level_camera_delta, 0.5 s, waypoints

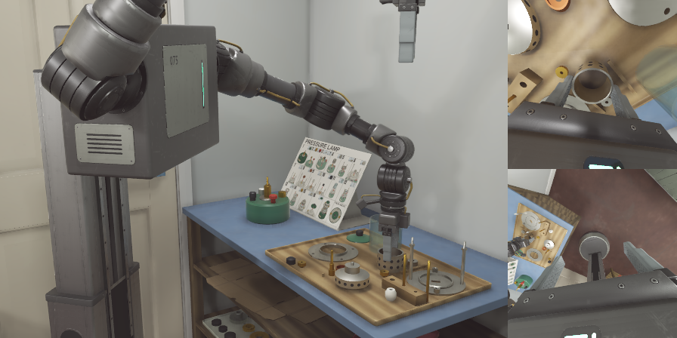R 242 32 907, 0 100 0, -28 0 -96, 110. L 366 586 1450, 0 100 0, 45 0 89, 69. Base. Camera 639, 0 23 97, 100 2 0

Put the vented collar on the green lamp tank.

R500500500 L501479500500500500496 B500500500
